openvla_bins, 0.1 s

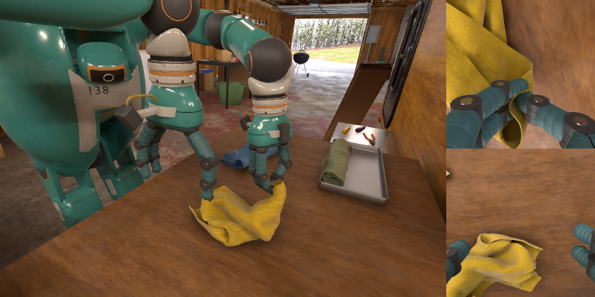R -72 47 376, -4 91 41, -84 -25 47, 100, tips 0 -59 145, 12 58 146, -12 58 147. L 96 74 474, 9 94 34, 86 -24 45, 0, tips 0 2 144, 12 -1 147, -12 -1 146. Base. Camera 1138, 3 -91 -41

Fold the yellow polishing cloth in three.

128 128 128 128 128 128 202 128 128 128 128 128 128 128 128 128 130 119 127 129 135 131 0 128 128 128 128 128 128 128 128 128 128 128 128
